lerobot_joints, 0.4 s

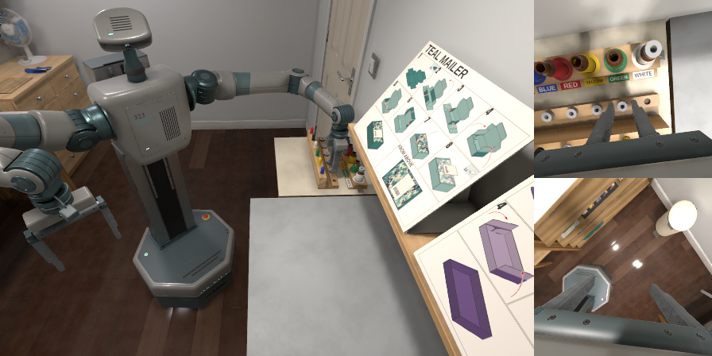R joints -25 120 31 127 -66 76 -132, 436 -372 236, 0 0 -100, 0 -100 0, 128. L joints 66 73 -67 96 83 -90 70, 543 552 49, 0 1 -100, 75 -66 0, 39. Torso joints 647. Base. Camera 1061 -334 856, -55 51 -66, 68 73 0
{"right_j1.pos": -24.5, "right_j2.pos": 120.3, "right_j3.pos": 31.2, "right_j4.pos": 126.9, "right_j5.pos": -65.8, "right_j6.pos": 76.3, "right_j7.pos": -131.5, "right_grip.pos": 100, "left_j1.pos": 65.7, "left_j2.pos": 73.4, "left_j3.pos": -67.2, "left_j4.pos": 95.9, "left_j5.pos": 82.7, "left_j6.pos": -89.9, "left_j7.pos": 69.5, "left_grip.pos": 30, "t1.pos": 647.5, "forward.pos": 0.0, "left.pos": 0.0, "turn_left.pos": 0.0}

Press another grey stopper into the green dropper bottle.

{"right_j1.pos": -24.5, "right_j2.pos": 120.3, "right_j3.pos": 31.2, "right_j4.pos": 126.9, "right_j5.pos": -65.8, "right_j6.pos": 76.3, "right_j7.pos": -131.5, "right_grip.pos": 100, "left_j1.pos": 64.2, "left_j2.pos": 73.6, "left_j3.pos": -67.6, "left_j4.pos": 96.2, "left_j5.pos": 82.6, "left_j6.pos": -88.1, "left_j7.pos": 69.7, "left_grip.pos": 30, "t1.pos": 647.5, "forward.pos": -0.1, "left.pos": 0.0, "turn_left.pos": 0.0}
